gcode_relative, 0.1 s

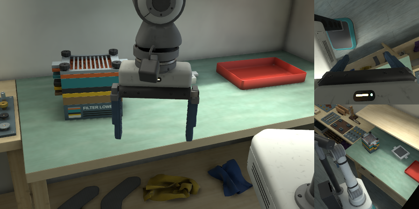R -2 429 998, 0 0 -100, 0 100 0, 110. Camera -508 426 1302, 90 0 -45, 1 -100 3

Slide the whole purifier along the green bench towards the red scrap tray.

G91 G1 X0.0 Y-0.4 Z-12.0
